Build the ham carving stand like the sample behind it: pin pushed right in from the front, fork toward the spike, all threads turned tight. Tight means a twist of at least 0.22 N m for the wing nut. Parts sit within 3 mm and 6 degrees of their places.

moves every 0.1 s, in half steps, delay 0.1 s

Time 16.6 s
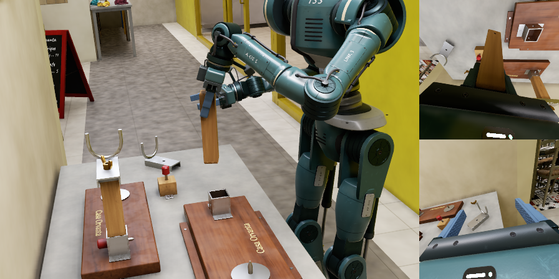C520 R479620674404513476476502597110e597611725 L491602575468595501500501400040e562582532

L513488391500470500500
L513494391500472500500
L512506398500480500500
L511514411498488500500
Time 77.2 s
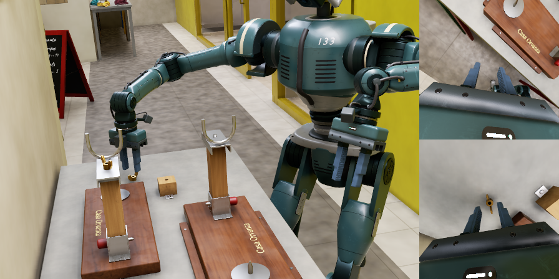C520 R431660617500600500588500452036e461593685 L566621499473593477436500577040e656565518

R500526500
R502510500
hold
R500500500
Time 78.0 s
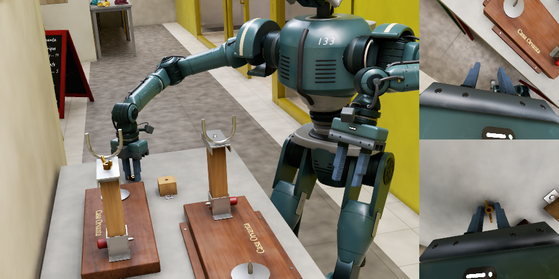C520 R430664617500600500588500452018e461594684 L566621499473593477436500577040e656565518

hold
hold
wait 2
R500478500
R503454496500496500500
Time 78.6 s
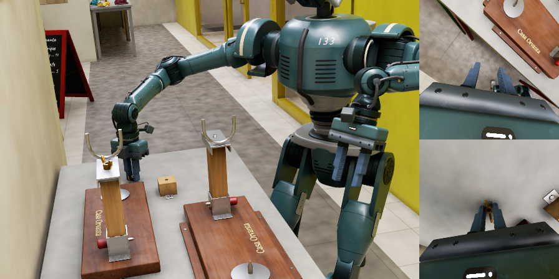C520 R431663617500600500588500452017e461594684 L566621499473593477436500577040e656565518

R513428484500480500500
R526418472500460500500
R534418464500438500500e491478486
R539428459500422500500
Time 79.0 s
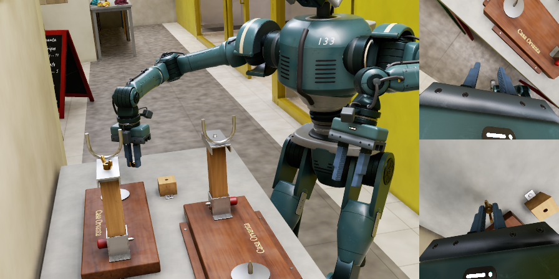C520 R435647612499600500597501477017e459590684 L566620499473593477436500577040e656565518

R541438457500416500500
R544442454500412500500
R544444452500412500500
R546448450502414500500
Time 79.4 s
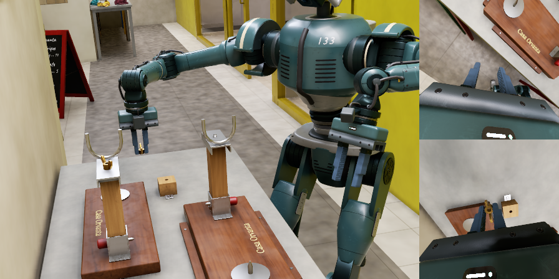C520 R444634603499600500592501538017e457588677 L566621499473593477436500577040e656565518

R546450452502414500500
R546452452500414498500
R546452450500414498500
R549452446500412500500e491476441
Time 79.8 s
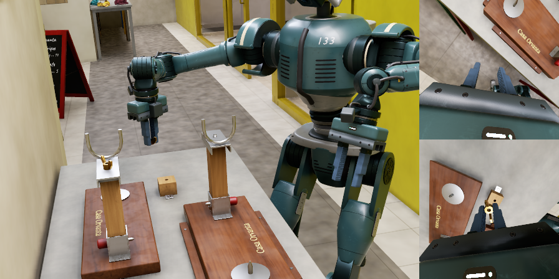C520 R455623591500600500546500589017e455588665 L566621499473593477436500577040e656565518

R549454446500414500500e492460447
R549454448500414500500e494454446
R549458448500414500500e498452447
R549460446500414500500e501452443 Le500504500
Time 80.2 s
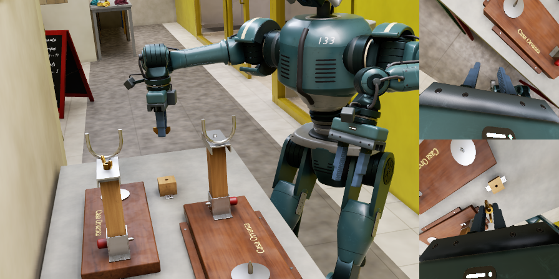C520 R464615582499600501492499600017e454579654 L566621499473593477436500576040e656565518

R549458446500414500500e505448442 Le502506500
R549460446500414498500e509460443
R550460444500414498500e513456441
R552464445500414500500e518462438
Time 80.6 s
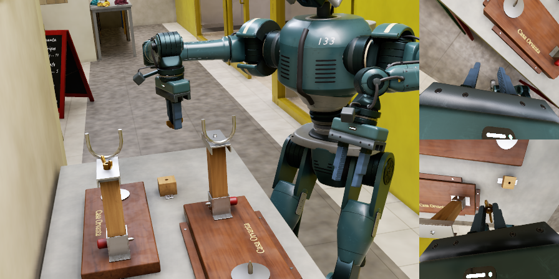C520 R474606571500600501436499577017e456569641 L566620499473593477436500576040e656565518

R552464443500414500500e522464437
R554466443500414500500e526462440
R554468441500416500500e530466439
R559472436498422500500e539474428
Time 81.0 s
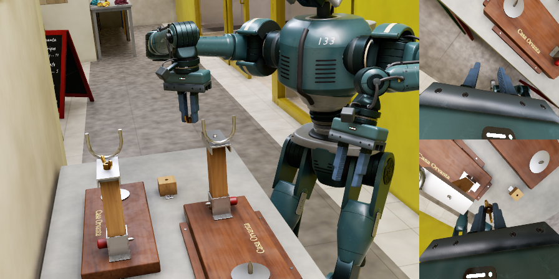C520 R485599559499600501403499526017e462561627 L566620499473593477436500577040e656565518

R562480431500440500500
R562492431500460500500
R544510450498478500500
R521526478
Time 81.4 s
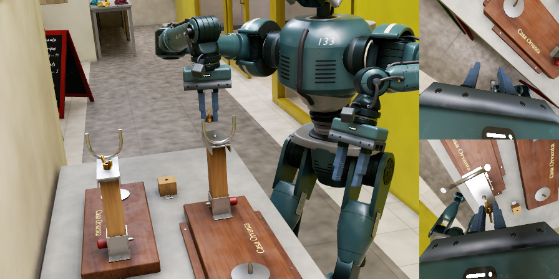C520 R497597546499600501400499493017e470560613 L566621499473593477436500576040e656565518

R505524495
R502514498
R500506500
hold
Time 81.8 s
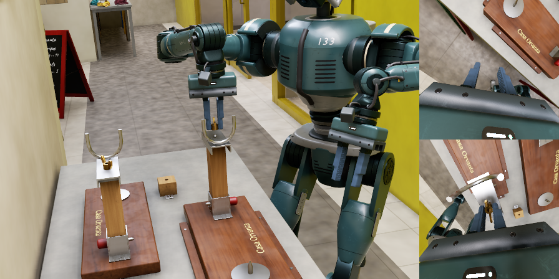C520 R498601545499600500400499493017e470562613 L566621499473593477436500577040e656565518

hold
hold
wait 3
R500506500
R500514500502500498500
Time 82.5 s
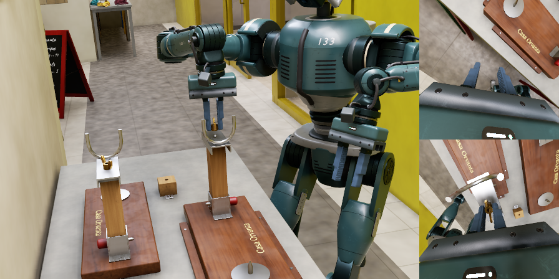C520 R498601545499600500400499493017e470562613 L566621499473593477436500577040e656566518

R500516502
R500514500
R500510500
R500508500
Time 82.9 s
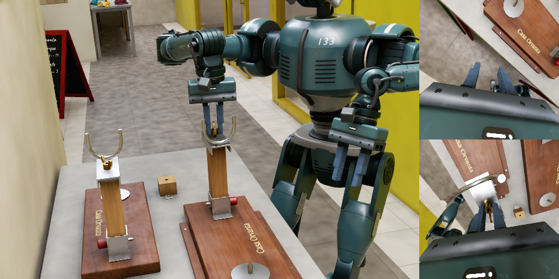C520 R498604545500600501400500493017e470563613 L566621499473593477436500577040e656566518

R500504500
hold
hold
hold
hold
R500506500
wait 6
R500508500500528500500
R500508500500558500500e500494500
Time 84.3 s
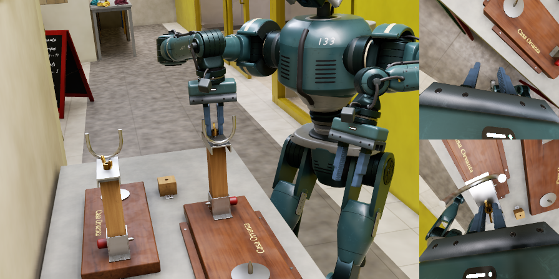C520 R498604545500600501400500494017e470564613 L566620499473593477436500577040e656565518

R500508498500590500500e500492502
R500508498500610500500e500494502
R500508498500622500500e500498500
R500508498500624500500e500496502
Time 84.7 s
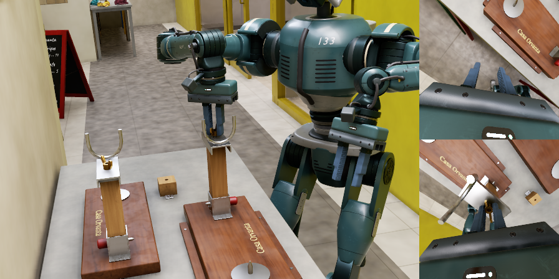C520 R498604545500600501425499566017e470562613 L566621500473593477436500577040e656565518

R500508498500624500500e500496502
R500508498500626500500e500496502
R499508496500626500500e500496502
R499508496500626500500e502492498
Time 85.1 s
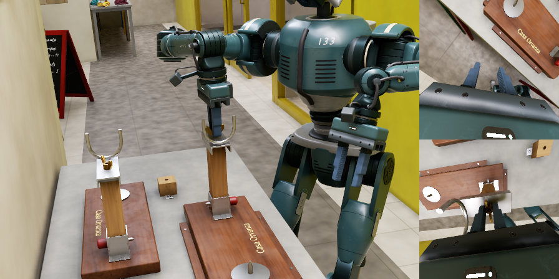C520 R498604545500600500492500600017e470560613 L566620500473593477436500577040e656565518

R498508498500626500500
R498508498500624500500
R496508497500624500500
R496508499500626500500e499492504
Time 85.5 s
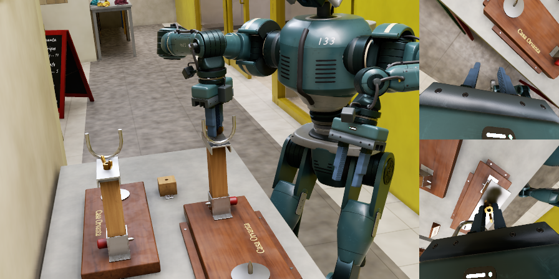C520 R498604544500600500572500570017e470559613 L566620500473593477436500577040e656565518

R496508499500626500500e499490504
R496508499500626500500e502488500
R496508499500626500500e502488502
R498508500500624500500
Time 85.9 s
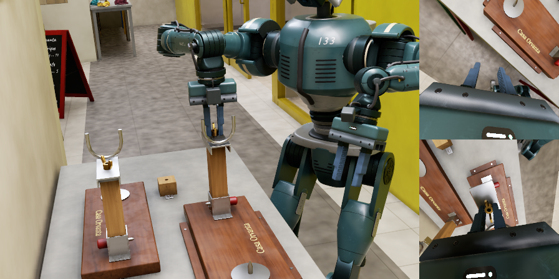C520 R497605544500600500597501478017e471556614 L566621500473593477436500577040e656565518

R498506502500624500500
R498506502500624500500
R498506502500626500500e502486502
R498506502500626500500
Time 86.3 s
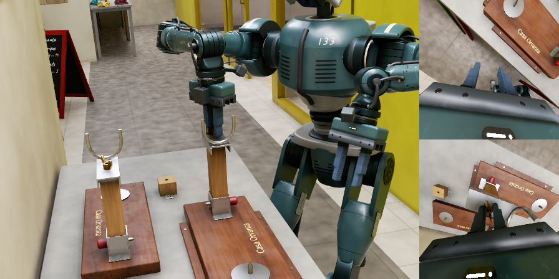C520 R497605545499600500554501416017e471554614 L566620499473593477436500577040e656565518

R500504502500624500500
R500504502500626500500e504484503
R500502502500624500500
R500502500500620500500
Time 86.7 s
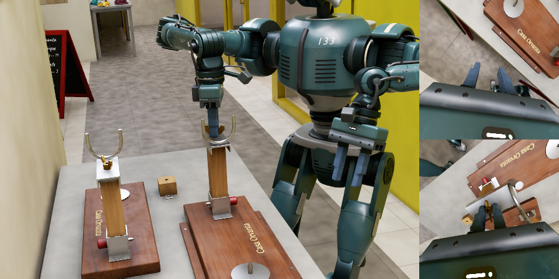C520 R497605545500600501470500405017e472551615 L566621499473593477436500577040e656565518

R500500500500596500500
R500500500500566500500
R500500500500532500500e504490501
R500500500500512500500
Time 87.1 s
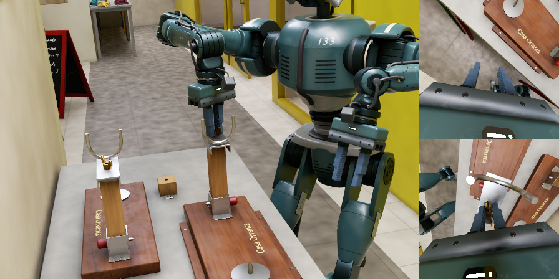C520 R497605545500600501421500439017e472549615 L566621499473593477436500577040e656565518

hold
hold
R500500500500500500513
hold
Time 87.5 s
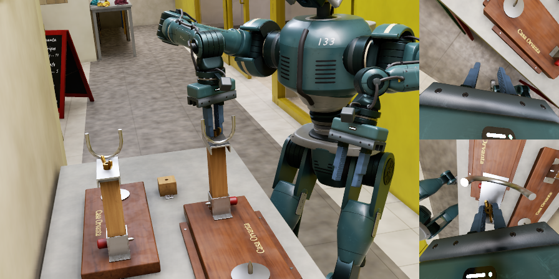C520 R497605545500600501420500441022e472549615 L566620499473593477436500577040e656566518

hold
hold
R500500500500496500532
R500500500500474500500
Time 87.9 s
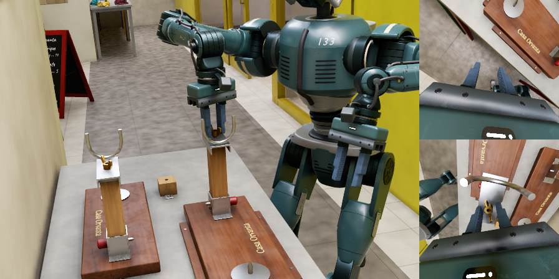C520 R497605545500600501420500440038e472549615 L566620499473593477436500577040e656566518

R498502500500446500500
R498502500500416500500
R498500500500396500500e496510497
R500500498500386500500
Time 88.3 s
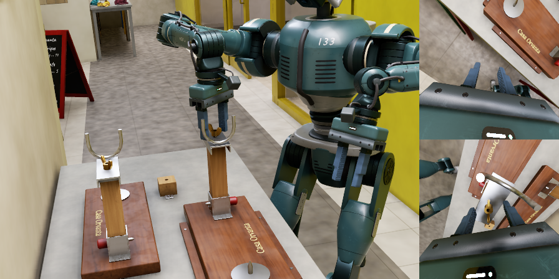C520 R497605545500600501453500412062e472551615 L566621499473593477436500577040e656565518

R500500498500382500500
R498500498500380500500
R498500498500380500500e498510498
R500500498500382500500
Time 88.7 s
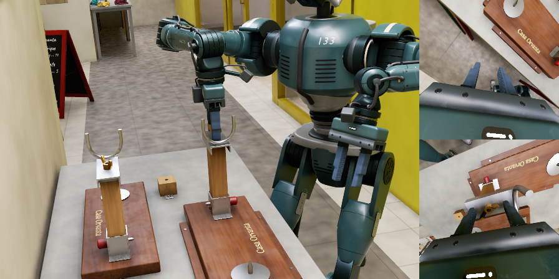C520 R497605544499600500545501411062e471554614 L566621499473593477436500577040e656565518

R502500500500384500500
R502500500500382500500e498512498
R500500498500382500500
R500500498500384500500
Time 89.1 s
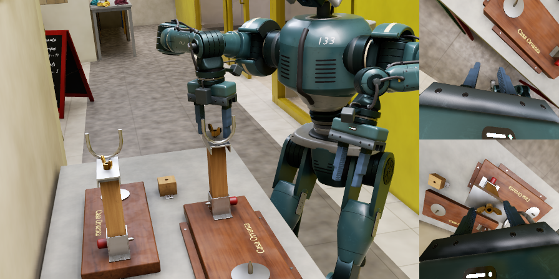C520 R497605544499600500593501463062e471557614 L566621499473593477436500577040e656565518

R502500498502382500500e500508498
R502502500502382500500
R502500500500382500500
R502500500500382498500e498508502
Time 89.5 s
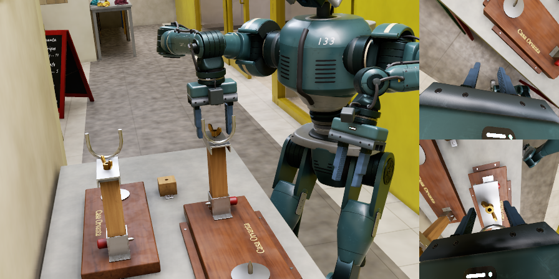C520 R498605544499600501589500545062e470559613 L566620499473593477436500577040e656565518

R500500500500382500500
R502500500500382500500
R502500502500382500500e498506502
R500500502500382500500
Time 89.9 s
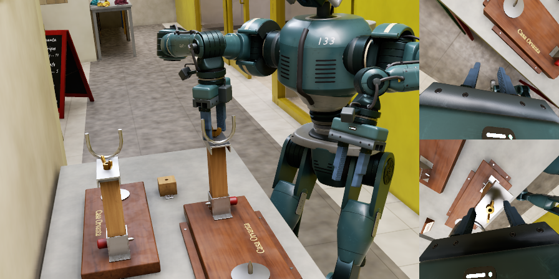C520 R498605544500600501526500597062e470561613 L566621499473593477436500577040e656565518

R500500502500382500500
R500502500500382500500
R500500500500384500500e500504500
R500500502500382500500
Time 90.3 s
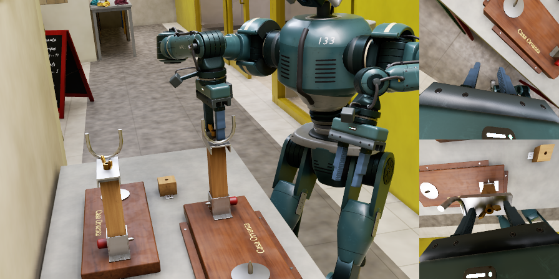C520 R498605545499600501445499583062e470562613 L566621499473593477436500577040e656565518

R500498502500382500500
R500500502500382498500e498506502
R498500500500386498500
R498502502500408500500
